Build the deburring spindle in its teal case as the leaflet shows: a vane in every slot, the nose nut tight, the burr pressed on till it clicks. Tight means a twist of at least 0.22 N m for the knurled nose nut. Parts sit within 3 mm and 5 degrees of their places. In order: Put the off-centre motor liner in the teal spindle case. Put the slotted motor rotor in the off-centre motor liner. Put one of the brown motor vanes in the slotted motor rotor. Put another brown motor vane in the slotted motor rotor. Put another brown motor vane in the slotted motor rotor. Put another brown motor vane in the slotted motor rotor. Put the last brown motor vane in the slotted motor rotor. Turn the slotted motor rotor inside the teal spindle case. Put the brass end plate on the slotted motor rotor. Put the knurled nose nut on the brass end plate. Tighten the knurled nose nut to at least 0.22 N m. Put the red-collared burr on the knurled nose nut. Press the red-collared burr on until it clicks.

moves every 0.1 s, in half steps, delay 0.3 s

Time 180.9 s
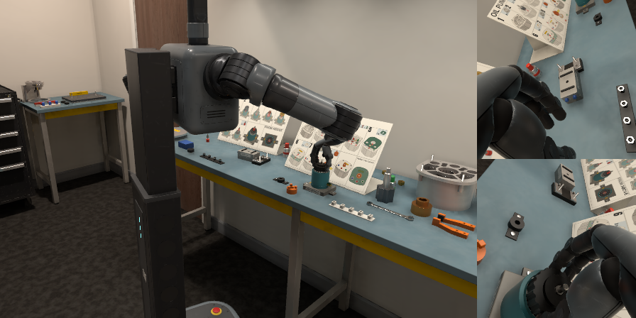C520 R581631592500600499463501593048t516515624i526578625m506580625r487541560e565561491 L456602705500600500405500532032t516477624i526430625m506429625r487460566e392559638

R498500499501592498500r500501498e448576488
R498500499501600498500
R501500498500604500500
R501500498500604500500
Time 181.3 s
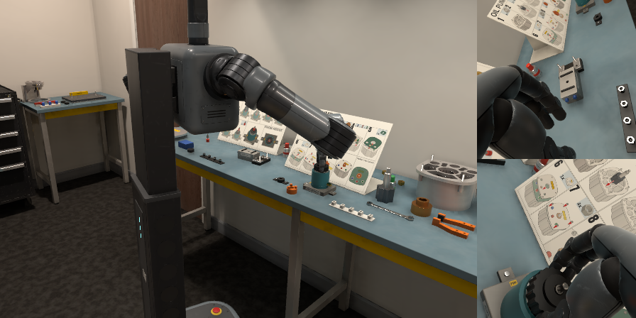C520 R581631591500600500527500596048t516515624i526579625m506580625r487542558e559570481 L456602705500600500405500532032t516477624i526430625m506429625r487460566e392559638

R501500498501604498500e455552568
R501500498501604498500
R503500500500604500500
R503500500498600499500t502518497i499490499m500490498e465520600
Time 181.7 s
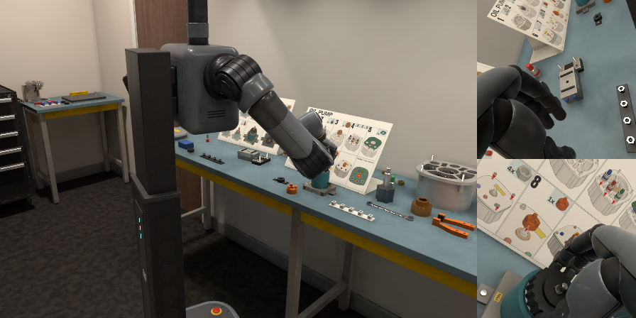C520 R581631591500600500585500552048t517515624i526579625m506579625r486542556e547587487 L456602704500600500405500532032t516477624i526430625m506429625r487460566e392558638

R500500500498570499500t501508499i500496499m500496499
R501500498498530499500t500501500i500501500m500501500
R501500498t501500500i500502500m500502500
R501500498500502500500t501499500i500502500m500502500
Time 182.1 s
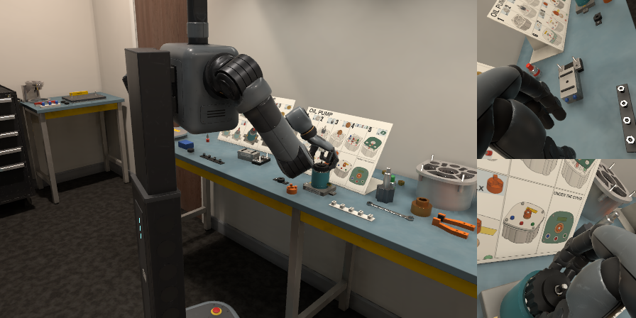C520 R581631591501600500598500482048t517514624i526578625m506579625r486542556e538594505 L456602704500600500405500532032t516477624i526430625m506429625r487460566e392558638

Rt500499500i500503500m500503500
Rt500496500i500505500m500505500r500500501
Rt500492500i501508500m500508500r500499505
hold
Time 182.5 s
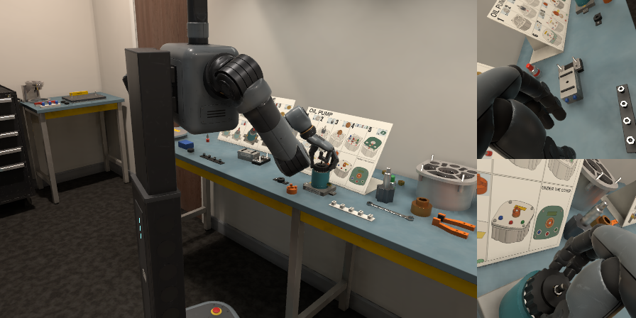C520 R581631591501600500597500475053t517511624i527580624m506581625r486542556e537594509 L456602704500600500405500532032t516477624i526430625m506429625r487460566e392558638

Rt500496500r500499505
R500500500500496500500r500499505
R500500500500462500500t500501500r500499505
R500500500500416500500t500501500e534486416
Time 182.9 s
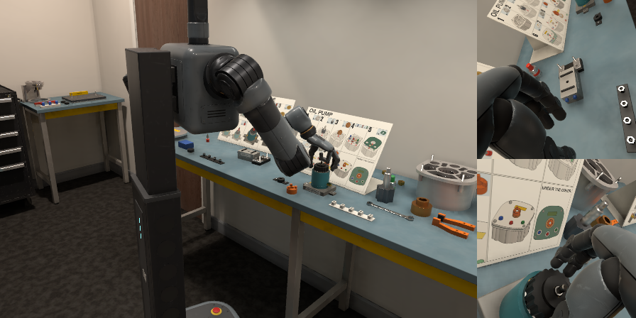C520 R581631591501600500597500475068t517504624i527588624m506589625r487541561e537594509 L456602704500600500405500532032t516477624i526430625m506429625r487460566e392558638

R498500496500390500500
R498500496500384500500
R497500498502386501500e547446411
R498498499502386501500
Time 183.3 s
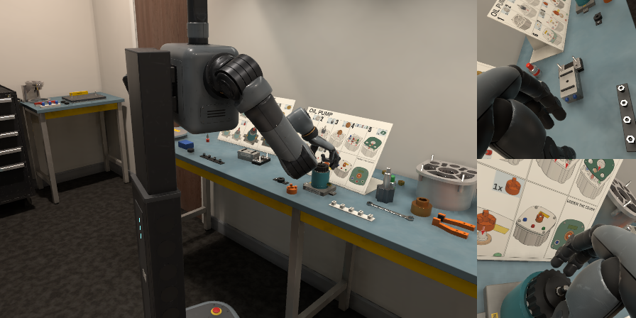C520 R581631592501600500599500516068t517504624i527588624m506589625r487540566e540593501 L456602705500600500405500532032t516477624i526430625m506429625r487460566e392558638

R500498500502390501500
R500498500502394501500
R501498498502402501500
R504496498502408501500
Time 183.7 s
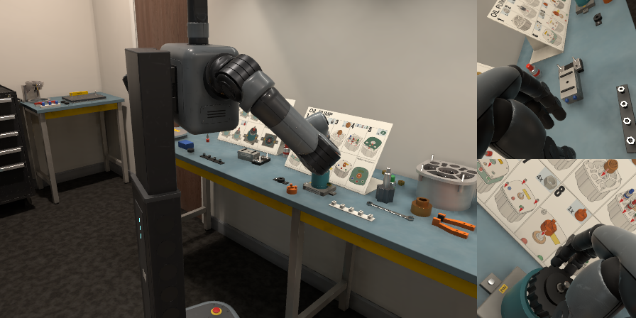C520 R580632591501600499554501584068t517504624i527588624m506589625r487540566e551582483 L456602704500600500405500532032t516477624i526430625m506429625r487460566e392558638

R504498498502410501500
R503496500500408503500
R499496502500402503500i500498500m500499500
R500496503500396503500t500501500i500499500m500499500
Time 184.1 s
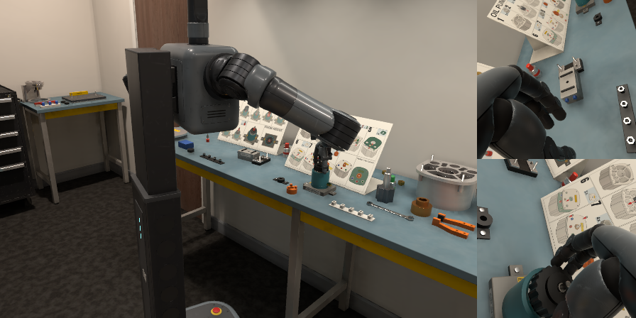C520 R581631591501600500485501599068t517504624i527588624m506589625r487540566e562566483 L456602704500600500405500532032t516477624i526430625m506429625r487460566e392558638

R500498503499388502500t500506500i500496500m500497499
R500496503500384500500t500502500m500497500
R498498503500384500500t500504500i499494500m500495500
R497498500499414502500t500504500i499494500m500495500
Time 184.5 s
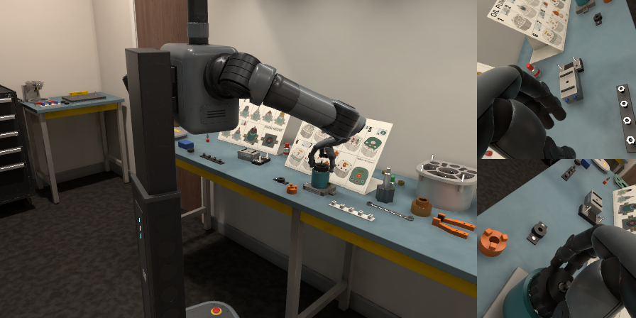C520 R581631591500600500423500564067t517505624i527587624m506588625r487540566e566562498 L456602704500600501405500532032t516477624i526430625m506429625r487460566e392558638

R497496500497460500500i499495500m500495500
Rt500504500i500500501m500495500
Rt500504500i500501500m500495500
Rt500504500m500495500
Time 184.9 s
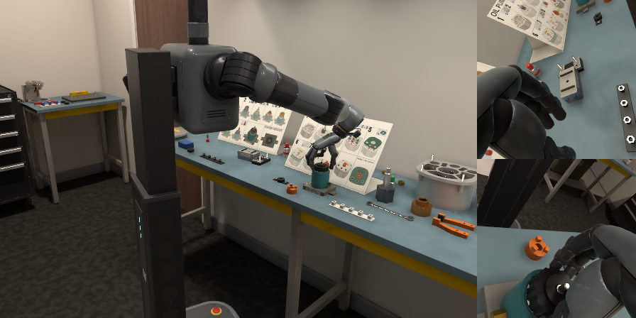C520 R581631591499600501400499499056t517510624i527582625m506583624r487540566e562559523 L456602705500600500405500532032t516477624i526430625m506429625r487460566e392558638

Rt500504500m500501500
R500500500500510500500t500504500i500497500m500497500
R500502500500546500500t501512499i499493500m500493499r500500498e515506450
R500502497500582500500t501520496i499489499m500488497r500500497
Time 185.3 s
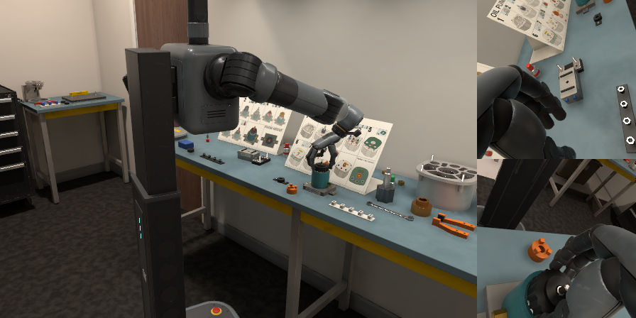C520 R581631591500600500400500498051t517513624i527582625m506580625r487540566e562559524 L456602704500600500405500532032t516477624i526430625m506429625r487460566e392558638

R501502496502598501500t501520496
R500502497502602501500t502522496i499488499m500487497r500500497e510514385
R500502497502604501500t503521496r500500497
R501502498500602500500
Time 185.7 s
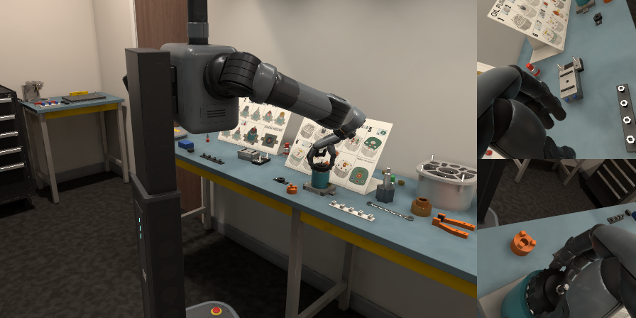C520 R581631591500600500407500538048t516515624i527580625m506579625r487540564e564560514 L456602705500600500405500532032t516477624i526430625m506429625r487460566e392558638

R500502497500596500500r500500497
R500502497502592501500e475528434
R500502497502590501500
R500502497503590500500r500501498e457560463
